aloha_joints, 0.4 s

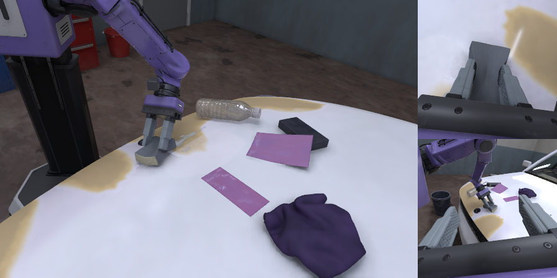R joints 141 41 32 102 62 -83 72, 452 -61 1145, -26 96 -7, 91 27 32, 94. L joints 121 7 -52 129 144 -93 36, 375 462 837, 69 -18 -70, -44 -87 -22, 40. Torso joints 693. Camera 925 529 1304, -77 10 -63, 6 99 9
[2.116, 0.120, -0.905, 2.249, 2.511, -1.626, 0.634, 0.42, 2.470, 0.710, 0.556, 1.788, 1.088, -1.444, 1.263, 1.00, 0.693]

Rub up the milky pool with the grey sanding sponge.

[2.077, 0.188, -0.899, 2.204, 2.512, -1.637, 0.605, 0.40, 2.469, 0.708, 0.557, 1.788, 1.089, -1.442, 1.263, 1.00, 0.693]
